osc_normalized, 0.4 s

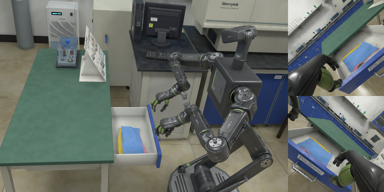R 387 -131 845, 21 2 -98, 97 8 22, 34, tips 15 22 124, 24 72 126, 7 71 125, -10 40 66, -21 40 59. L 407 122 866, 19 -3 -98, -98 12 -19, 35, tips 14 -22 124, 23 -72 125, 7 -71 125, -10 -40 66, -21 -39 60. Base. Camera 757 1335 1918, -15 -82 -55, -99 12 9

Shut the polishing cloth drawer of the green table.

[-0.117, 0.059, -0.092, 0.014, -0.203, -0.025, 0.28, 0.000, 0.000, 0.000, 0.000, 0.000, 0.000, 0.000, 0.000, 0.000, 0.000, 0.000, 0.000, 0.000, 0.000, 0.000, 0.000, 0.000, 0.000, 0.000, 0.000, 0.000, 0.27, 0.000, 0.000, 0.000, 0.000, 0.000, 0.000, 0.000, 0.000, 0.000, 0.000, 0.000, 0.000, 0.000, 0.000, 0.000, 0.000, 0.000, 0.000]
